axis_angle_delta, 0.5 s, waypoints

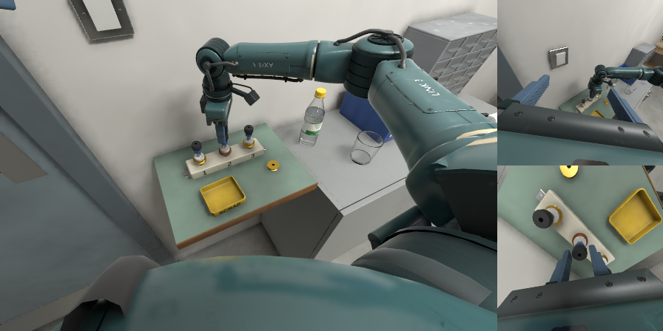R 544 -183 112, 1 0 -100, -85 53 -1, 34. L 435 90 476, 67 -67 -33, -73 -68 -10, 110. Base. Head -27 49. Camera 99 -36 509, 58 -30 -75, -46 -89 0

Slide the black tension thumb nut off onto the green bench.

right position: 0.0 0.0 0.0; rotation: -0.36 -0.67 -0.65 0.2; gripper: 1.9
left position: 0.0 0.0 0.0
